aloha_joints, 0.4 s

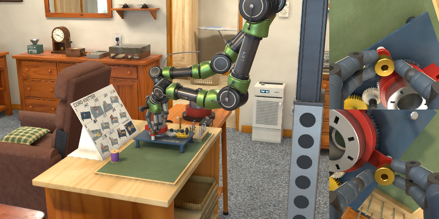R joints -5 32 52 40 -109 61, 588 -96 119, -7 9 -99, 63 -77 -12, 20, tips 0 -21 146, 12 17 147, -12 17 147. L joints -14 9 86 21 -52 151, 587 55 119, 9 -7 -99, 79 -60 12, 21, tips 0 22 146, 12 -16 147, -12 -17 147. Torso joints 804. Base. Camera -162 1936 795, 33 -90 -28, -94 -34 -1
[-0.247, 0.157, 1.503, 0.364, -0.915, 2.634, 0.17, 0.000, 0.022, 0.146, 0.012, -0.016, 0.147, -0.012, -0.017, 0.147, -0.087, 0.560, 0.904, 0.696, -1.908, 1.059, 0.16, 0.000, -0.021, 0.146, 0.012, 0.017, 0.147, -0.012, 0.017, 0.147, 0.804, 0.000, 0.000, 0.000]

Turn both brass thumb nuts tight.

[-0.155, 0.273, 1.346, 0.756, -1.280, 1.922, 0.03, 0.000, 0.015, 0.143, 0.012, -0.013, 0.145, -0.012, -0.013, 0.145, -0.057, 0.355, 1.229, 0.817, -1.562, 1.595, 0.02, 0.000, -0.010, 0.142, 0.012, 0.009, 0.144, -0.012, 0.008, 0.144, 0.804, 0.000, 0.000, 0.000]
